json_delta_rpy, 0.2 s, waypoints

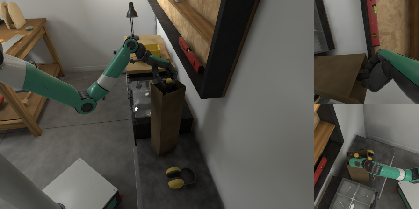R 641 -370 1120, -27 -65 -71, 91 -40 2, 24, tips 22 35 153, 29 79 155, 6 81 154. Camera -14 -754 1663, 60 42 -68, 58 -82 1

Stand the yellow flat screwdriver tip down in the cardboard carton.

{"arm": {"position": {"x": 0.2, "y": -0.1, "z": -9.0}, "rotation": {"roll": 0.0, "pitch": -0.1, "yaw": 0.1}, "grip": 0.08, "thumb": {"thumb_x": 1.1, "thumb_y": 30.2, "thumb_z": -10.1}, "index": {"index_x": -0.4, "index_y": -21.8, "index_z": -8.0}, "middle": {"middle_x": 0.3, "middle_y": -11.5, "middle_z": -4.0}}}
